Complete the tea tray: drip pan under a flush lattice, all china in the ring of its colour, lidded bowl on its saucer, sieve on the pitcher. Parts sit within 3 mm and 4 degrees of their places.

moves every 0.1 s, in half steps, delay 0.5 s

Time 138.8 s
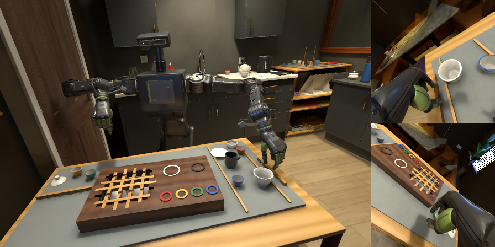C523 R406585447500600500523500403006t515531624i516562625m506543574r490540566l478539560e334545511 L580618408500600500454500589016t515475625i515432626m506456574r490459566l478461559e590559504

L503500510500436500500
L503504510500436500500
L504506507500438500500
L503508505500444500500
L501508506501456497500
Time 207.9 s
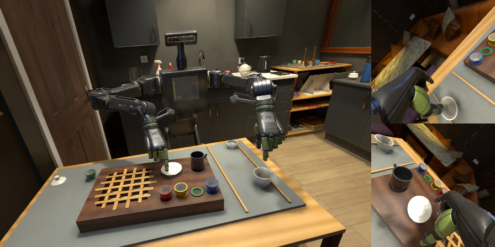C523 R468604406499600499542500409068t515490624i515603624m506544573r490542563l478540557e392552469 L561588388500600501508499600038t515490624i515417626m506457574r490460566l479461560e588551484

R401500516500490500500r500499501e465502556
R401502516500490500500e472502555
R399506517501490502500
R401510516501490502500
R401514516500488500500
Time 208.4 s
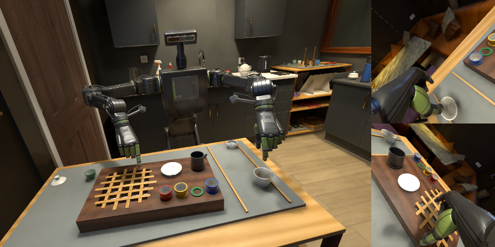C523 R439601410500600499551500414068t515490624i515603624m506544574r490541565l479540559e375551487 L561588388500600501508499600038t515490624i515417626m506457574r490460566l479461560e587551484

R403520517500488500500
R407526516498490501500
R420536514498492501500
R437542512501494502500
R462538508501496502500
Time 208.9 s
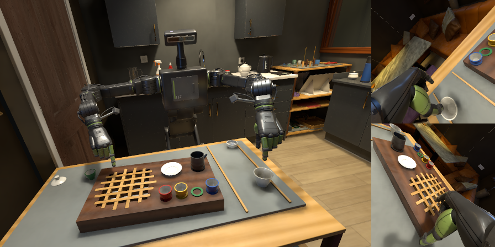C523 R411603414500600500558500419068t515490624i515603624m506544574r490540566l478539560e367552502 L561588388500600501508499600038t515490624i515417626m506457574r490460566l479461560e587551484

R485528505
R497514504
R501502502
hold
hold
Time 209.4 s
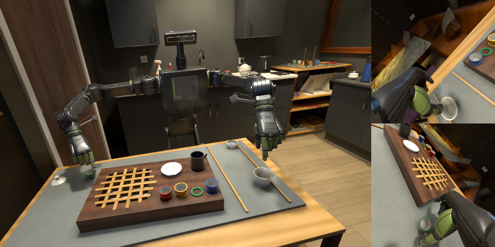C523 R387612417501600500565499424068t515490624i515603624m506544574r490540566l478539560e365552508 L561588388500600501508499600038t515490624i515417626m506457574r490460566l479461560e587551484

R503510501t499508501i500495501
R502522499500498500500
R502524499t500507500i500494500
R503520501t500504500i500495500
R502510504t500504500i500496500
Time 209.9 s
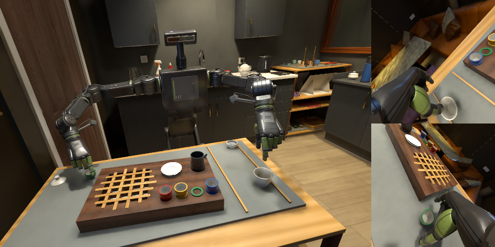C523 R385617418500600500566500425068t515490624i515603624m506544574r490540566l478539560e365553507 L561588388500600501508499600038t515490624i515417626m506457574r490460566l479461560e587551484

Rt500506500i500495500
Ri500495500
Rt500505500i500495500
Rt500505500i500495500
Rt500505500i500495500
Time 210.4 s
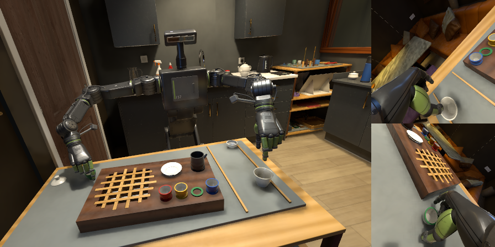C523 R385623417501600500566500425054t515500624i515595625m506544574r490540566l478539560e366554506 L561588388500600501508499600038t515490624i515417626m506457574r490460566l479461560e587551484

Rt500504500i500495500
Rt500504500i500495500
Rt500504500i500495500
Rt500504500i500495500
Rt500503500i500495500
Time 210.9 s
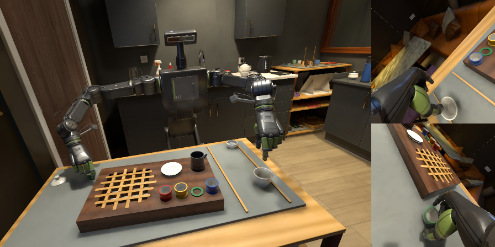C523 R385623417501600500566500425043t515507624i515587625m506544574r490540566l478539560e365554506 L561588388500600501508499600038t515490624i515417626m506457574r490460566l479461560e587551484

Rt500503500i500495500
Rt500504500i500495500
Rt500504500i500495500
Rt500504500i500495500
Rt500504500i500495500
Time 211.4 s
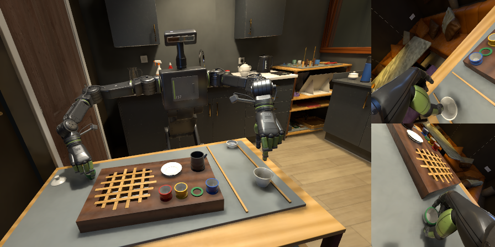C523 R385623417501600500566500425033t515513624i515579625m506544574r490540566l478539560e365554506 L561588388500600501508499600038t515490624i515417626m506457574r490460566l479461560e587551484

Rt500499500i500499500
Rt500504499i500495499m500500499r500500499l501501499
Rt501509499i501491498m500500497r500500497l501500497
hold
Rt501510499m500500497r500500497l501500497
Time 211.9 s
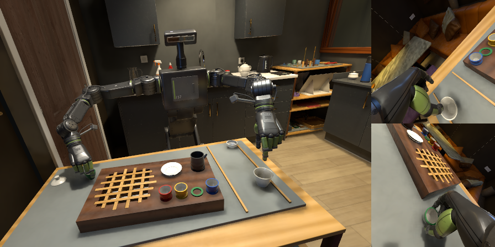C523 R385623417501600500566500425025t515518624i515573626m506544574r490540566l478539560e365554506 L561588388500600501508499600038t515490624i515417626m506457574r490460566l479461560e587551484

Ri501491499m500500497r500500497l501500497
R501494502m500500497
R503480501m500500497r500500497l500500498
R504460500
R519440497499502503500t500509499i501491498m500500497r500501497l500501498
R536424491
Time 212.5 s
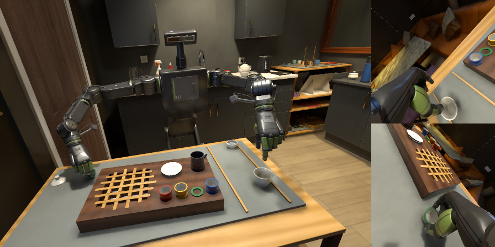C523 R385623417501600500566500425024t515519624i515571625m507544571r490540563l479539557e365554506 L561588388500600501508499600038t515490624i515417626m506457574r490460566l479461560e587551484

R557424480500504500500m500500497l500501498
R576434473500506500500m500501498r499501498
R588446469500508500500
R593452467500508500500
R595460466500508500500m500501499r500502499l500501499
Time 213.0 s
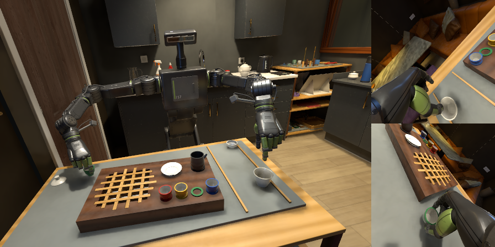C523 R387615417500600500566500425023t515519624i515571626m507544567r491540559l479539553e365553507 L561588388500600501508499600038t515490624i515417626m506457574r490460566l479461560e587551484

R597466467500508500500
R599470466499508498500
R599474466499508498500e540472437 Le499500498
R599478466500508500500
R600480463498508501500
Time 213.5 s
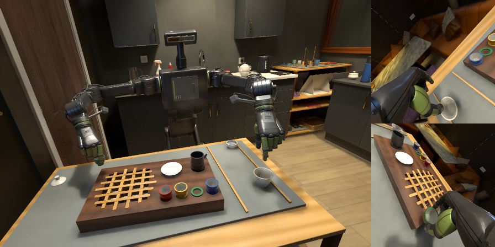C523 R407598409499600500561500421024t515519625i515571625m507545564r490541556l479540552e368552499 L561588388500600501508499600038t515490624i515417626m506457574r490460566l479461560e587551484

R601490465500508500500
R601488465499508498500e568486434
R599490466497508499500
R599494466498508501500
R601498465498508501500
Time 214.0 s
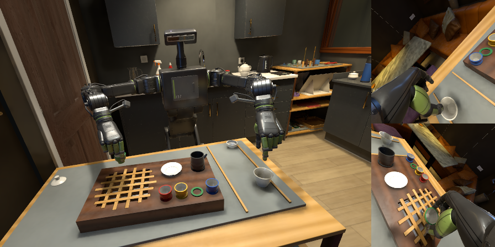C523 R434591399500600500555500417024t515519625i515571625m507546563r490543556l478541551e378548482 L561588388500600501508499600038t515490624i515417626m506457574r490460566l479461560e587551484

R603504464498508501500
R601508465500508500500e598496455
R599514466500508500500
R596522465497506499500
R591534467497506499500
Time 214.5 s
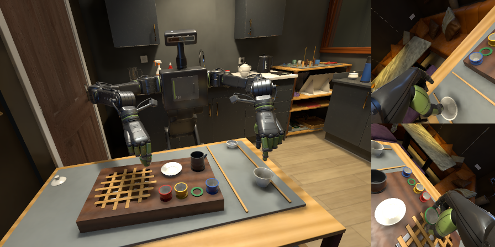C523 R462589389500600500549500413024t515519625i515571625m507546563r490543556l478541551e397545465 L561588388500600501508499600038t515490624i515417626m506457574r490460566l479461560e587551484

R576546473498506501500
R557554480500506500500
R532550488
R512536496497502499500
R501518502
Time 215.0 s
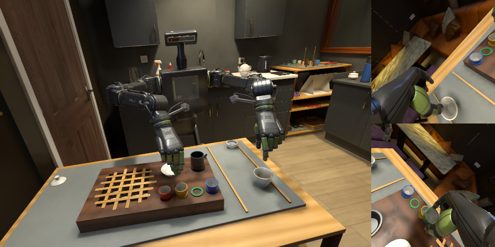C523 R490593378499600500542500409024t515519625i515571625m507546563r490543556l478541551e424545454 L561588388500600501508499600038t515490624i515417626m506457574r490460566l479461560e588551484

hold
hold
hold
hold
hold
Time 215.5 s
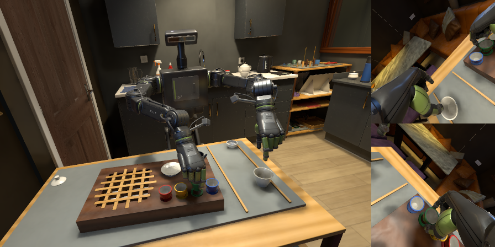C523 R504606373499600500538500408024t515519625i515571625m507546563r490543556l478541551e442553452 L562588388500600501508499600038t515490624i515417626m506457574r490460566l479461560e588551484

R497498504
R496498504
hold
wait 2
R498498501
R497502499504500498500
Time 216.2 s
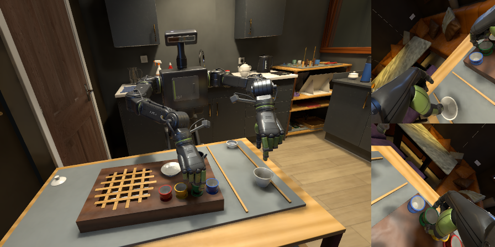C523 R503606373500600499538500408024t515519625i515571625m507546563r490543556l478541551e441553452 L562588388500600501508499600038t515490624i515417626m506457574r490460566l479461560e588551484

R498504501503500496500
R499506503
R499508503
R499510503
R499506503
R499498503
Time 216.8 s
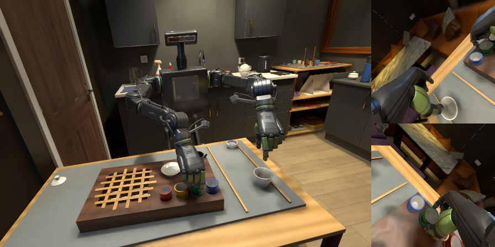C523 R503607373500600500538500408024t515519625i515571625m507546563r490543556l478541551e442554452 L561588388500600501508499600038t515490624i515417626m506457574r490460566l479461560e588551484

hold
R499498503
hold
hold
hold
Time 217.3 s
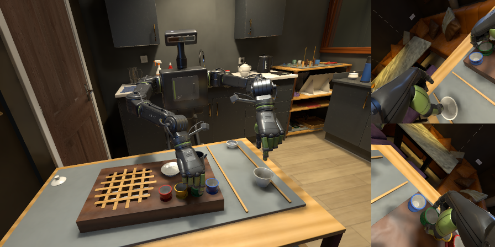C523 R503609372501600501538500408024t515519625i515571625m507546563r490543556l478541551e442555452 L561588388500600501508499600038t515490624i515417626m506457574r490460566l479461560e588551484

Rt500508499i501493499 L507508510t500502500i500497500
R499496503t500504499i501497499 L515522517t500514500i500485500
Rt500499500i500501500 L520546521498500501500t500515500i500484500
R499496503t500497500i500502500 L520564521
Rt500495500i500504500 L521574519
Rt500490500i500512500m500499504r500499502l500499502 L515570517
Rt500494500i500510500m500499506r500498506l500498505 L508554512499500498500
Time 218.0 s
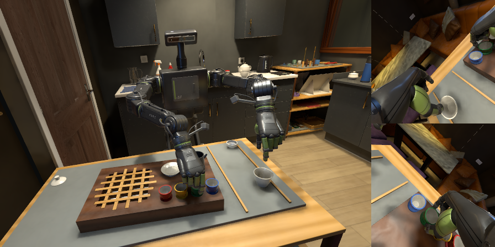C523 R503609372501600501538500408025t515519625i515571625m507546563r490543556l478541551e442555452 L562590389500600501508499600040t515491625i515415626m506457574r490460566l479461560e588552484

R497494504m500500506r500499505 L504534507
R497482504i500501500m500500506r500499503 L500514504
R496468504m500499505r500498504l501500502 L499502503
R487454513t500501500m500499504
R471446526500502500500l501500502
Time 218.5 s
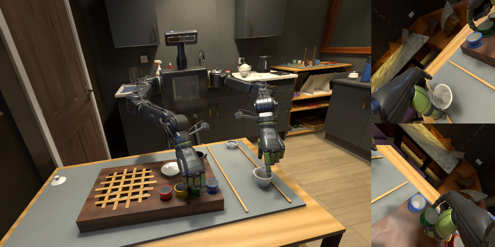C523 R503609372501600501538500408036t515511625i515580626m507545565r490542557l478541552e442555452 L568608394499600500508500600062t515506624i515400626m506457574r490460566l479461560e595562490

R449448541500504500500r500500502l500500502
R432456557500504500500
R424466563501506502500m500500501r500501501l500500502e403472525
R424470563503506501500r500501501
R424474563502506499500 L499498503
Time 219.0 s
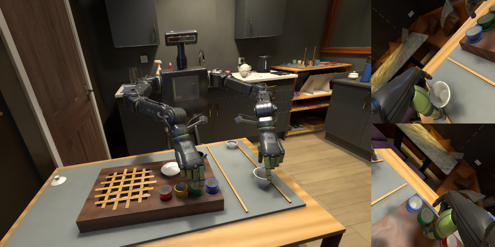C523 R501601374501600501538500408038t515510625i515583626m507544573r490539564l479539557e439552452 L568611394500600500508500600062t515506624i515400626m506457574r490460566l479461560e596564490

R423478566500506500500
R422480566501504502500
R422484566503504501500
R421486565503506501500
R422486564501506502500e430496560
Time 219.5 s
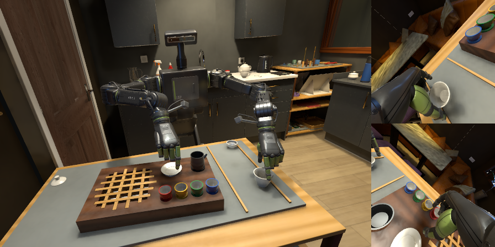C523 R482591389501600500533500406038t515510625i515583626m507544574r490540566l479539559e414544457 L568611394500600500508500600062t515506624i515400626m506457574r490460566l479461560e596564490

R423486566501506502500e434496565
R423488566503506501500
R422492566503506501500
R423492566500506500500
R431492559
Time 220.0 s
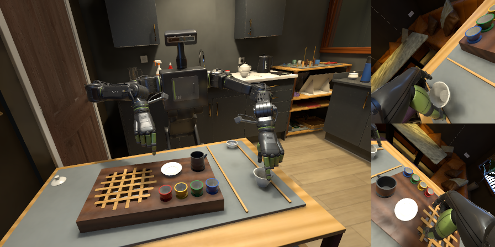C523 R460587407500600500528500404038t515510625i515583626m507544574r490540566l479539560e390544470 L568611394500600500508500600062t515506624i515400626m506457574r490460566l479461560e596564490

R441494552501504502500
R456496538
R472498525
R487498513502502499500
hold
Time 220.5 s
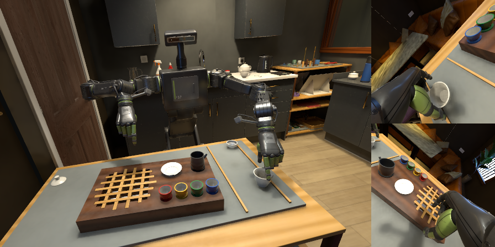C523 R439585424500600499522499403038t515510625i515583626m507544574r490540566l479539560e372546491 L568611394500600500508500600062t515506624i515400626m506457574r490460566l479461560e596564490

hold
hold
hold
hold
R504496503
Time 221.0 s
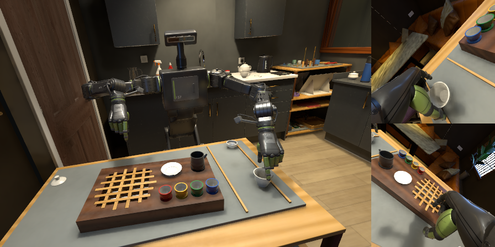C523 R430585431500600500520500402038t515510625i515583626m507544574r490540566l479539560e366548504 L568611394500600500508500600062t515506624i515400626m506457574r490460566l479461560e595564490

hold
R503498501
R503498501
hold
L501500502t500495500i500504500
L501514502498500501500e500500500
L503530501i500504500
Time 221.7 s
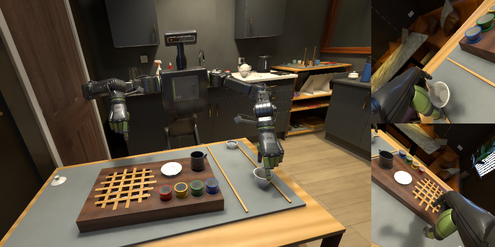C523 R430584431500600500520500402038t515510625i515583626m507544574r490540566l479539560e366548504 L568611394500600500508500600062t515506624i515400626m506457574r490460566l479461560e595564490

L504534503t500496500i500503500
L502530504t500496500i500504500
L501516502t500496500
Lt500496500i500503500
Lt500496500i500503500
Lt500496500i500503500
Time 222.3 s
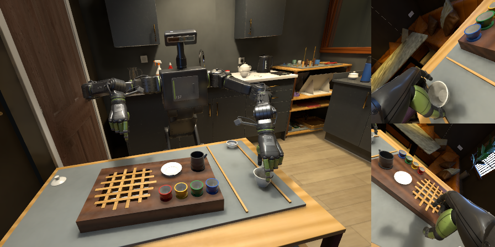C523 R430584431500600500520500402038t515510625i515583626m507544574r490540566l479539560e366548503 L568615394500600499508501600055t515501625i515405626m506457574r490460566l479461560e595565490

Lt500496500i500503500
Lt500496500i500503500
Lt500496500i500503500
Li500503500
Lt500501500i500499500
Lt500497500i500503500m500500499r500500499
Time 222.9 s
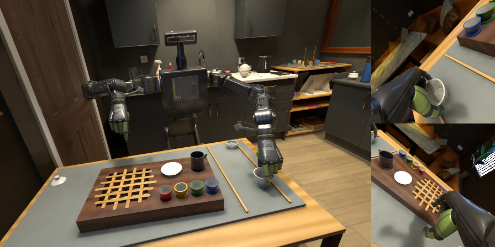C523 R430585431500600500520500402038t515510625i515583626m507544574r490540566l479539560e366548503 L568619394500600499508501600044t515493625i515411626m506457574r490460566l479461560e595567490

Lt501492500i501508500m500500497r500500497l500500498
Lt501489499i501511499
Lm500500497r500500497l501500497
Lt500488499i500511499m500500497r500500497
Lm500500497l501499498
L501496502t501489499m500500497r500500497l500500498
L501482502m500500497l500500498
L499464503m500500497r500499497l500500498
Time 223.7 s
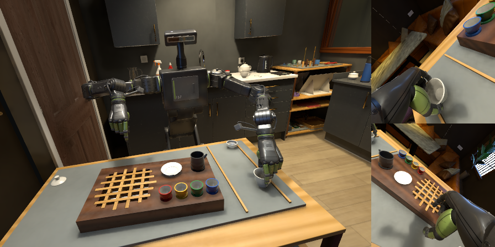C523 R430585431500600500520500402038t515510625i515583626m507544574r490540566l479539560e366548503 L568619394500600499508501600037t515489624i515416625m506457571r490460564l479461558e595567490

L491440505500502500500
L477424507500504500500i501511500m500500497r500499498l500499498
L455420509500508500500
L437424512500512500500m500499498r500499498l500499498
L423432512500516500500e479466481
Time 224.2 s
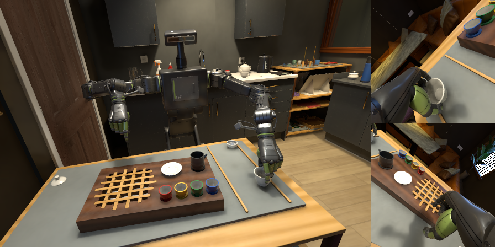C523 R430585431500600500520500402038t515510625i515583626m507544574r490540566l479539560e366548503 L568618393500600499508501600037t515488624i515416625m506457567r490460560l479460555e595567490

L417442513501516502500e475468481
L411452514501516502500t500489500m500499500r499498499
L407458516500518500500
L405466516500518500500
L403470516500518500500
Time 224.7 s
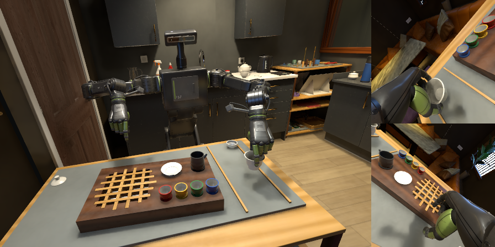C523 R430585431500600500520500402038t515510625i515583626m507544574r490540566l479539560e366548503 L556597395500600499515501599037t515488624i515416625m506456563r490459557l478459552e594559489

L402476514500520500500
L403480516500520500500e445488476
L401488516498520501500e443486480
L401494516498518501500
L401502516501518502500
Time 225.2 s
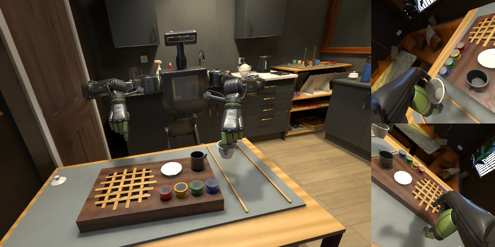C523 R430585431500600500520500402038t515510625i515583626m507544574r490540566l479539560e366548503 L533587398500600500530500595038t515489624i515416625m506455563r490457556l478459551e585553483

L403510516501518502500
L407528516498518501500
L413540515498518501500e439502490
L436554510500514500500e454494494
L462560506498508501500e469504496
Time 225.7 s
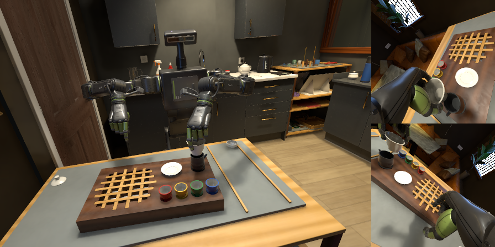C523 R430585431500600500520500402038t515510625i515583626m507544574r490540566l479539560e366548503 L502583402500600500548500588038t515488624i515416625m506455563r490457556l478459551e570550476

L485552505e486518498
L497534504
L504514503
L504504503
hold
